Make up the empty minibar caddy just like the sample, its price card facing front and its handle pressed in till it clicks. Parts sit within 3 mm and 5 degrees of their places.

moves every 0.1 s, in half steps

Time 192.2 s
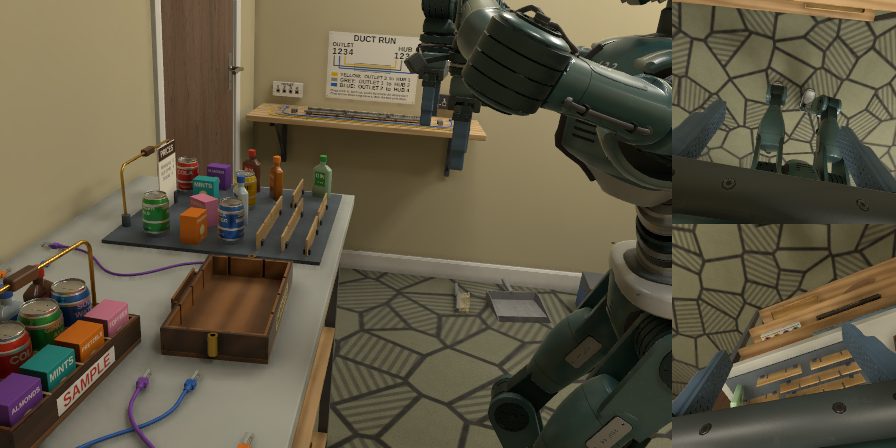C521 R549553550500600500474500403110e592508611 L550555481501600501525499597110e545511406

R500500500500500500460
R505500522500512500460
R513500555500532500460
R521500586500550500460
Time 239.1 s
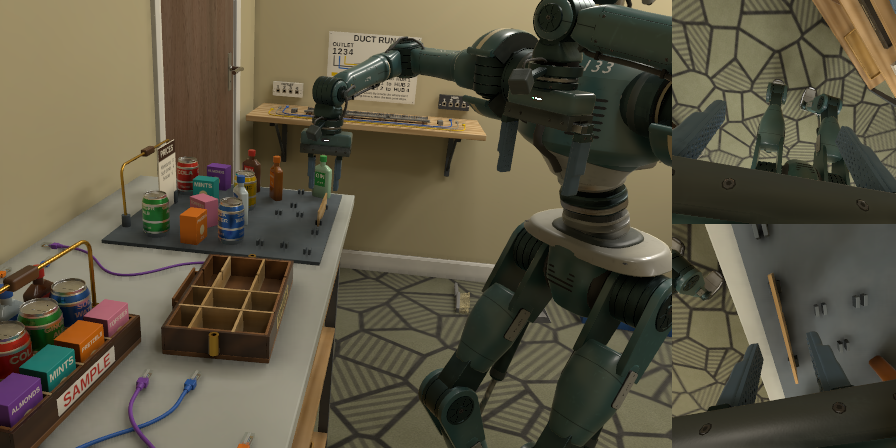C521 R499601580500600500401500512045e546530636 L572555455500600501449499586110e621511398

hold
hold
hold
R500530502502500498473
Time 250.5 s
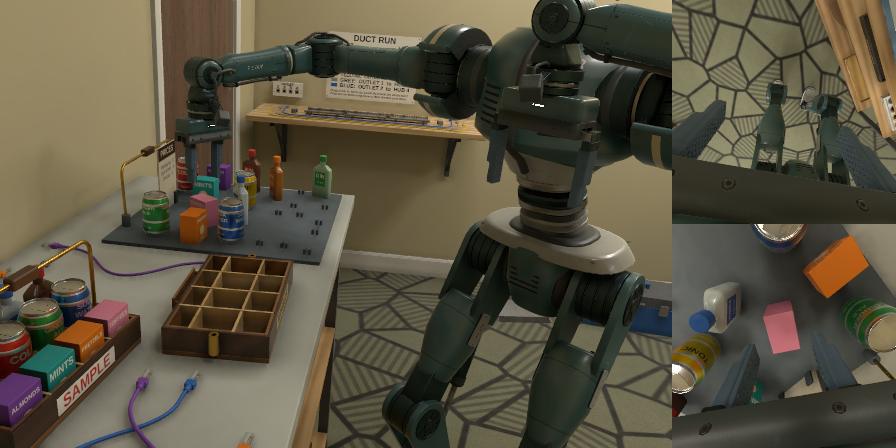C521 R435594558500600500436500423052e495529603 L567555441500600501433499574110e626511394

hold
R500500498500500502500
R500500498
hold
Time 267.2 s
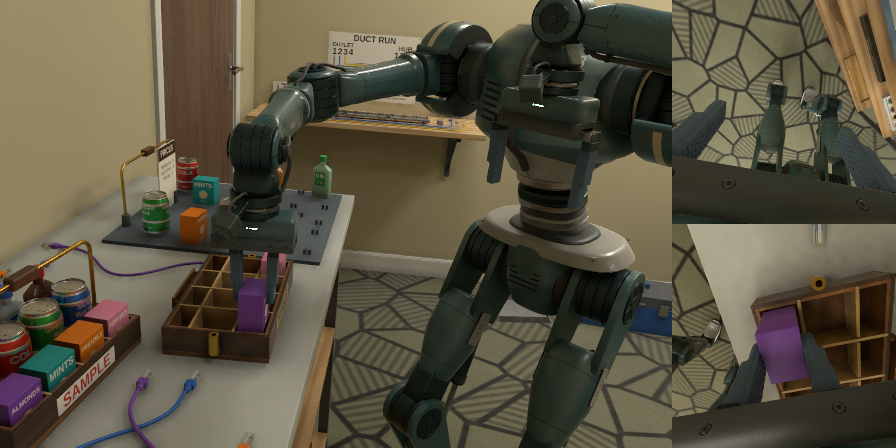C521 R476602441500600501400500506035e492538513 L567555440500600501433499574110e626510394

R500542500
R500530500502500500500
R500514500
hold
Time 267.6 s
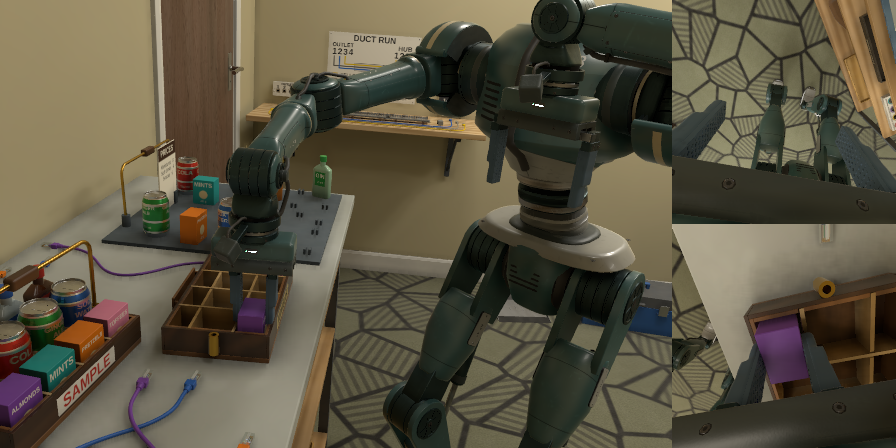C521 R476609441500600502400500506035e494541512 L567555440500600501433499574110e626510394

hold
R500500502500500500509
hold
R500500500
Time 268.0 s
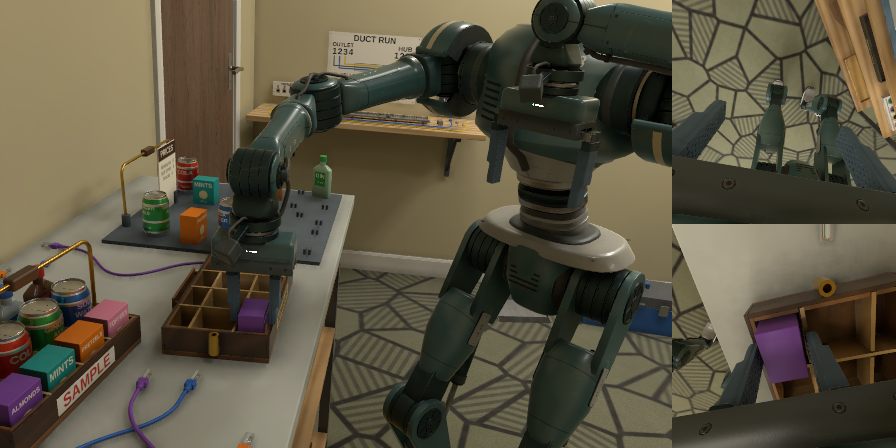C521 R476609441500600502400500506044e493541512 L567555440500600501433499574110e626510394

hold
R500480500
R500444500
R494414515500506500508
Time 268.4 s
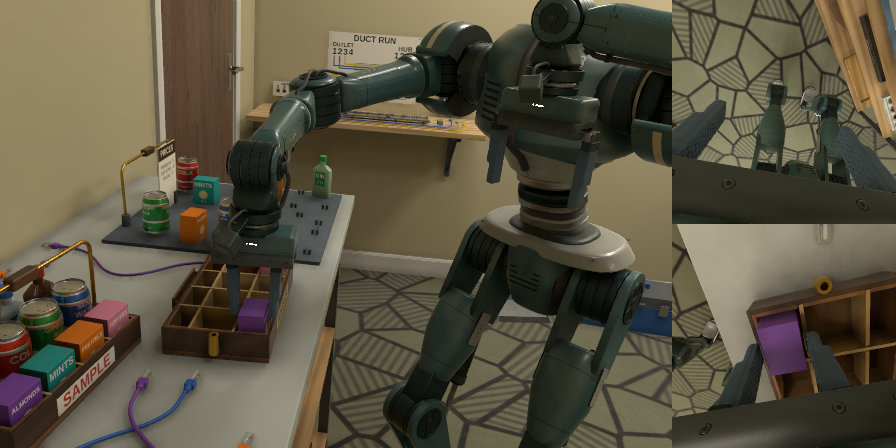C521 R476604441500600502400500506044e493539513 L567555440500600501433499574110e626510394

R488408544500514500500
R476430578500524500500
R465466603500532500500
R461492620500536500500
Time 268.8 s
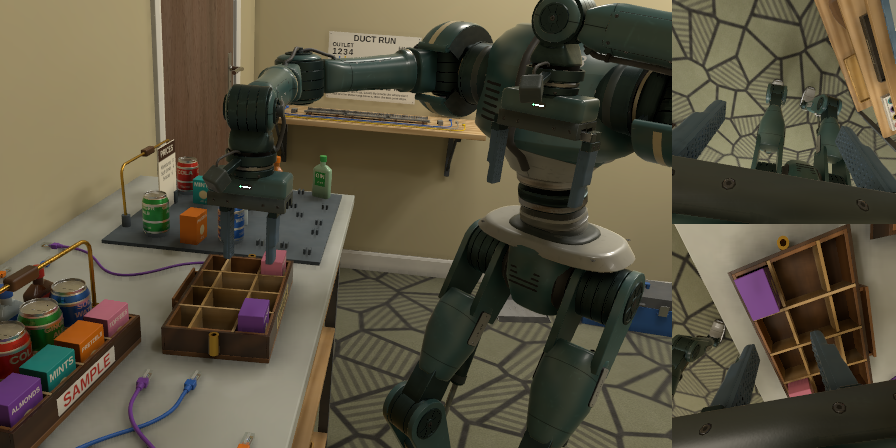C521 R472590455500600502402500522052e484532528 L567555440500600501433499574110e626510394

R460500624500538500500
R460502624500540500500
R462502622500540498500
R462502624500538498500
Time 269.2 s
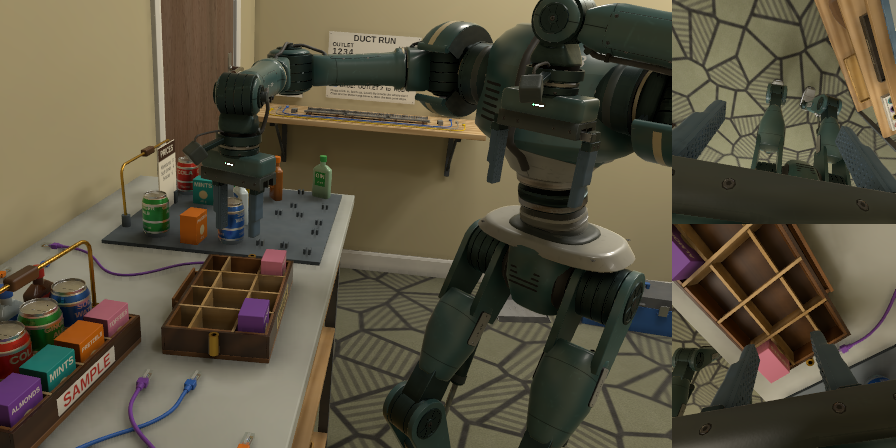C521 R464590481500600501412500548052e479532554 L567555440500600501433499574110e626510394

R462502622500538500500
R460502622500538500500
R460500622500538500500
R462500622502538500500
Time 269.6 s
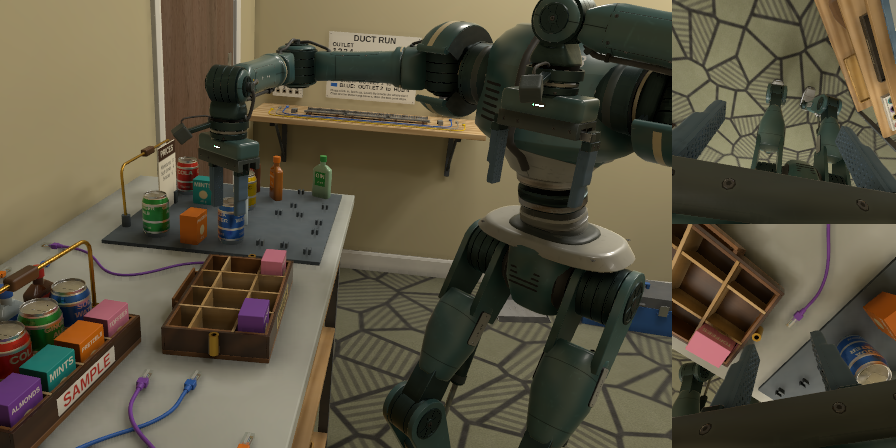C521 R457590504500600500426500568052e482532577 L567555440500600501433499574110e626510394

R462500622502538500500
R462502622500538500500
R460502622500538500500
R460500622500540500500
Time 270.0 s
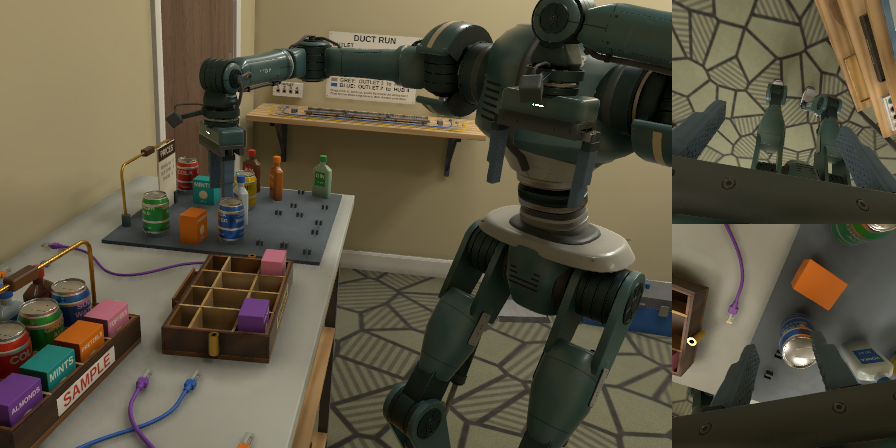C521 R448590533500600501451500587052e489530595 L567555440500600501433499574110e626510394

R460500622500538500500
R460500622500538500500
R460502622500538500500
R460500622500538500500
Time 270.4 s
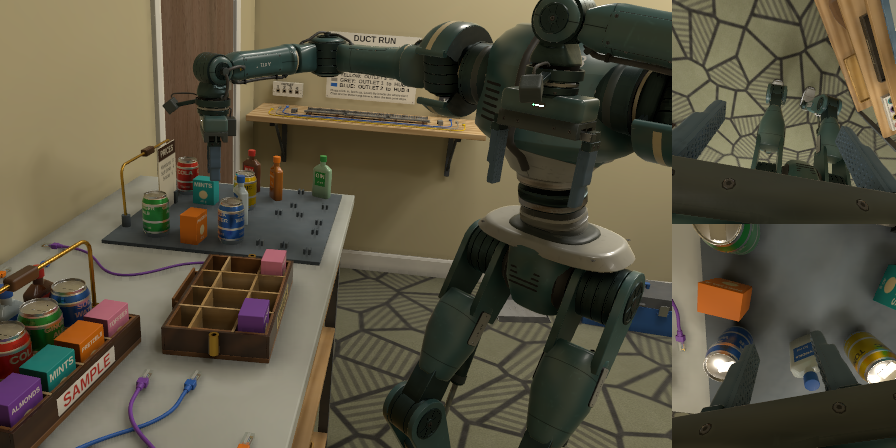C521 R440590558500600500477500597052e497528606 L567555440500600501433499574110e626510394

R460500622500538500500
R460500622500538500500
R460502622500538500500
R467512603500534500500
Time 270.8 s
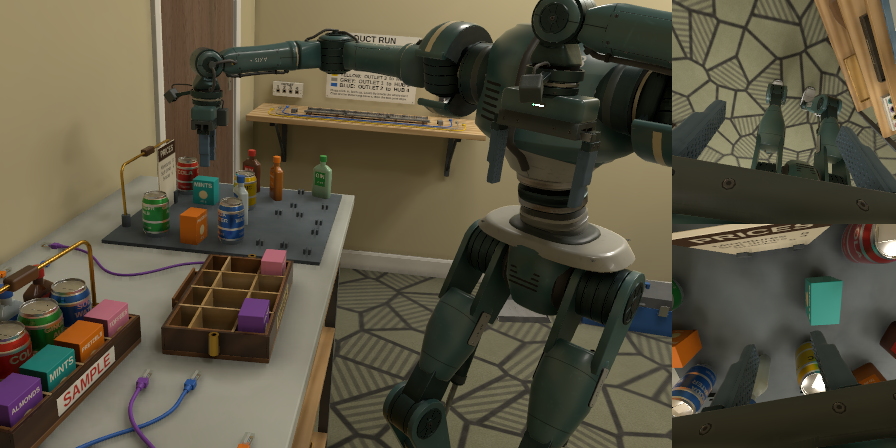C521 R432590584501600499504501600052e501527610 L567555440500600501433499574110e626510394

R477530572500524502500
R487534538502512502500
R494520515
hold
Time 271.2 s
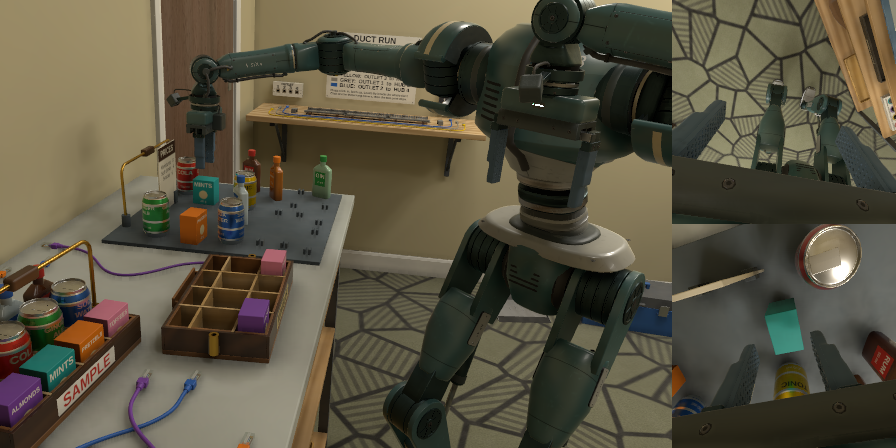C521 R428595594500600500516500599052e501528610 L567555440500600501433499574110e626510394

hold
hold
hold
R502530500500502498500
R504558499
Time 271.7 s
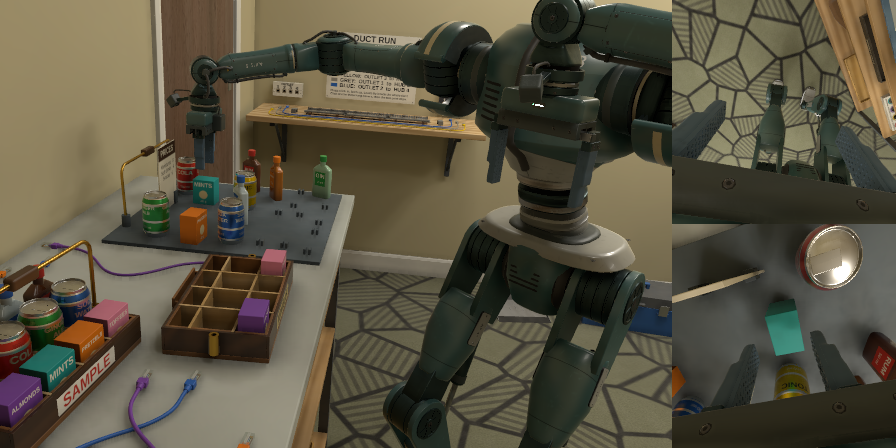C521 R428595594500600500516500599052e500528609 L567555440500600501433499574110e626510394

R504568499
R502554500502500500500
R502530500
R500510500500500500500
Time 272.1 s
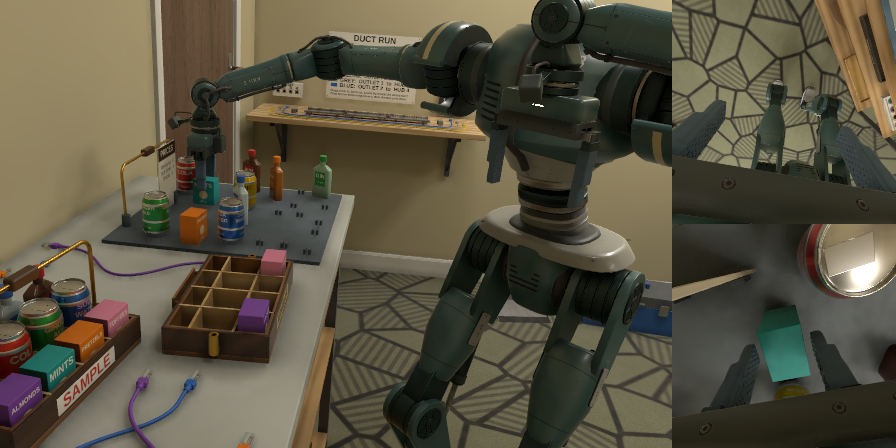C521 R429608594501600501517499599052e499530607 L567555440500600501433499574110e626510394

hold
R500500500500500500497
hold
R500500500500500500497
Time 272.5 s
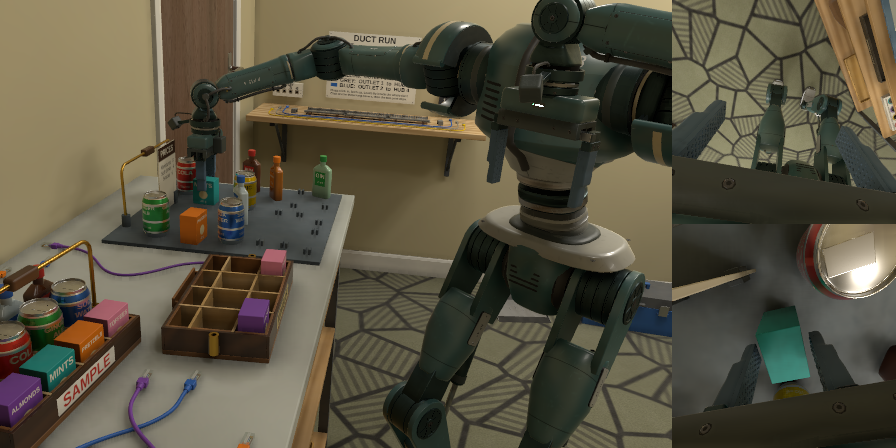C521 R429608594501600501517499599049e499530607 L567555440500600501433499574110e626510394

hold
R500500500500500500497
hold
R500500500500500500497
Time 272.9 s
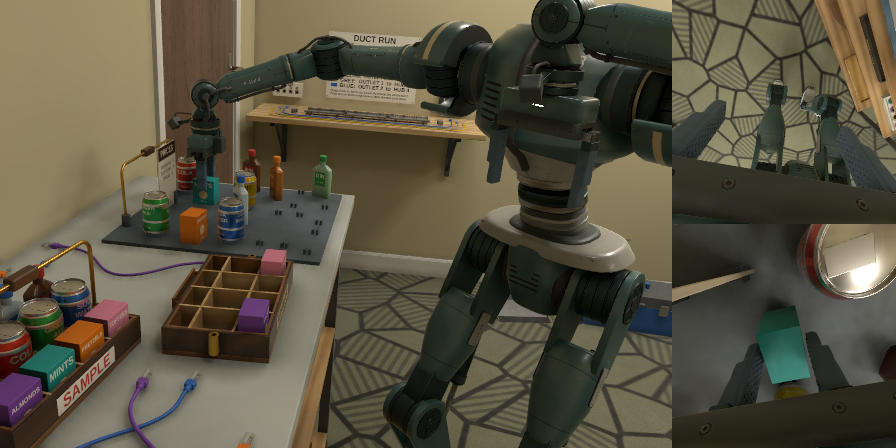C521 R429608594501600501517499599043e499530607 L567555440500600501433499574110e626510394

hold
R500500500500500500497
hold
R500500500500500500497
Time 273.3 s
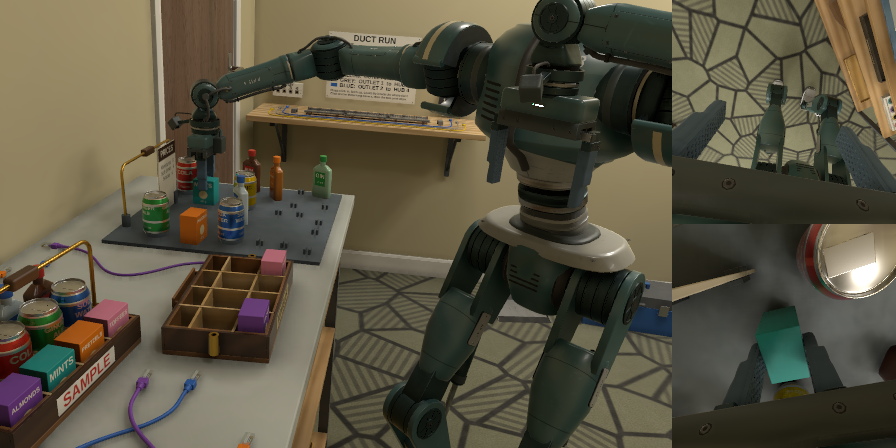C521 R429608594501600501517499599037e499530607 L567555440500600501433499574110e626510394

hold
R500500500500500500497
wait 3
R500460500
R500420500
